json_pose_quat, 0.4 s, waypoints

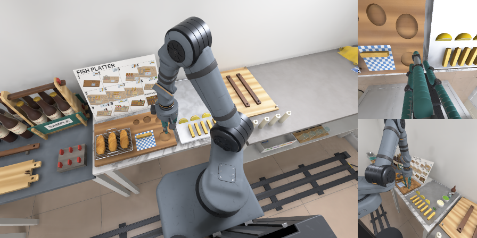R 429 84 71, 1 0 -100, 68 -73 0, 35. Base. Camera 8 149 802, 53 -15 -84, -27 -96 0
{"arm": {"position": [0.429, 0.084, 0.071], "rotation": [0.001, 0.931, 0.366, 0.002], "gripper": 0.035}, "base": [0.000, 0.000, 0.000]}

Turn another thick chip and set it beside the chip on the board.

{"arm": {"position": [0.418, 0.015, 0.072], "rotation": [0.000, 0.990, 0.143, -0.001]}}
